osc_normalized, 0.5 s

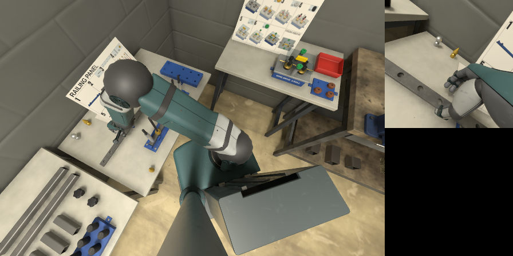R 364 480 52, -10 9 -99, 70 71 0, 44, tips 16 18 125, 24 77 125, 6 77 125. Base. Camera -7 157 814, 35 -10 -93, -28 -96 0

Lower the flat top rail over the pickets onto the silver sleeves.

[0.005, -0.006, -0.204, 0.000, 0.000, 0.000, 0.13, 0.001, -0.015, -0.001, 0.000, -0.009, 0.000, 0.000, -0.004, 0.000, 0.000, 0.000, 0.000]
